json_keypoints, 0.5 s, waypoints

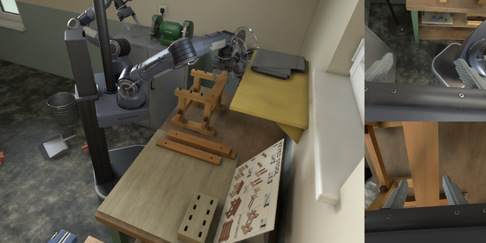R 527 -256 279, 0 -1 -100, 75 -66 0, 60. L 191 382 376, 43 -44 -79, -71 -70 0, 110. Base. Camera -101 -1291 928, 30 72 -62, 94 -34 5
{"right": {"points": [527.4, -255.2, 399.1, 497.2, -229.7, 279.0, 556.9, -282.4, 279.2]}, "left": {"points": [138.7, 434.4, 470.4, 144.5, 336.5, 375.7, 236.6, 427.9, 375.7]}, "base": [0.0, 0.0, 0.000]}

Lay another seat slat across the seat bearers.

{"right": {"points": [424.4, -352.0, 403.6, 412.0, -312.3, 283.5, 436.6, -392.2, 283.7]}, "left": {"points": [138.3, 434.1, 470.6, 144.2, 336.2, 375.9, 236.2, 427.6, 375.9]}}
